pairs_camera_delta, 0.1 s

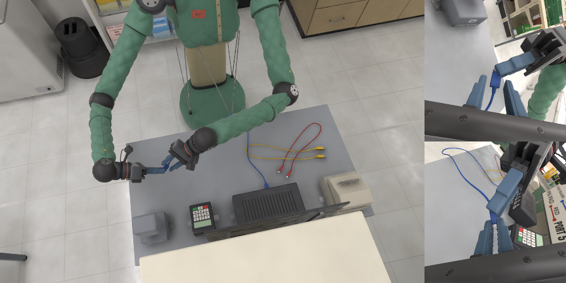R -202 115 1141, 91 5 42, 41 8 -91, 9. L -174 95 1143, -71 50 50, -70 -61 -38, 31. Base. Camera 2096, -5 -42 -91

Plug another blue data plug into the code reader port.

R: position x=+0 y=+0 z=+0 grip=-9 | L: position x=+0 y=+0 z=+0 rotation rx=+0.0 ry=+0.1 rz=+0.2 | base forward=+0 left=+0 turn_left=+0.0
